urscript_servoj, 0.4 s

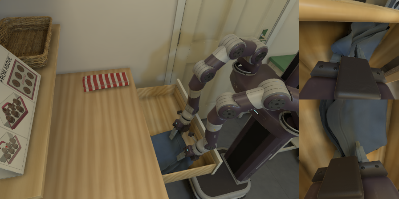R joints -7 73 50 65 -18 -36 -71, 417 -104 703, 42 24 -87, 90 4 44, 40. L joints -23 80 33 75 2 -35 108, 420 40 704, 43 -16 -89, 90 -3 44, 40. Torso joints 820. Base. Camera 813 518 1755, -22 -66 -72, -97 24 7
servoj([-0.1219, 1.2786, 0.8731, 1.1263, -0.3170, -0.6366, -1.2380]) # right
rq_move(147) # right
servoj([-0.4012, 1.4003, 0.5705, 1.3111, 0.0286, -0.6183, 1.8766]) # left
rq_move(147) # left
set_torso([0.820])
set_base([0.000, 0.000, 0.0000])

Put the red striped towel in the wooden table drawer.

servoj([-0.1217, 1.2043, 0.8653, 1.2174, -0.3909, -0.5413, -1.1511]) # right
rq_move(138) # right
servoj([-0.3937, 1.3273, 0.5705, 1.3849, -0.0602, -0.5109, 1.9658]) # left
rq_move(139) # left
